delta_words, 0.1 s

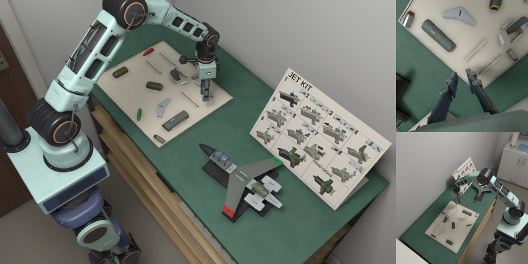R 31 1104 1021, 0 100 -1, -18 1 98, 27. Base. Camera 1203, 0 80 60, 100 0 0

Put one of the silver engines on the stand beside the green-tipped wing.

R left 12 down 14 away 63 ccw 13
